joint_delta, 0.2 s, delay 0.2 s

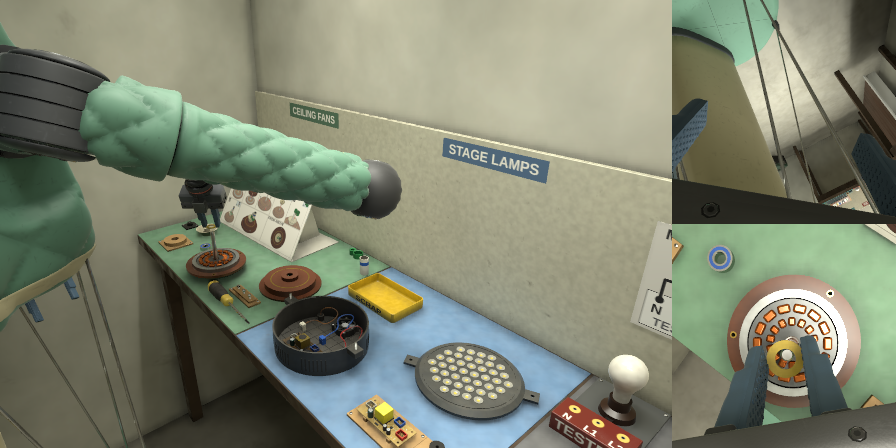R joints 64 33 -91 125 44 -81 -114, 580 27 149, 31 17 -93, 46 -89 0, 26. L joints -42 34 6 131 71 -85 42, 243 277 -7, -16 -65 -74, 51 -70 50, 110. Torso joints 869. Base. Camera -296 -895 679, 79 46 -41, 50 -87 -2

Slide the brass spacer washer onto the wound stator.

R497500498497497502501474 L500500500501499500500500 B500500500
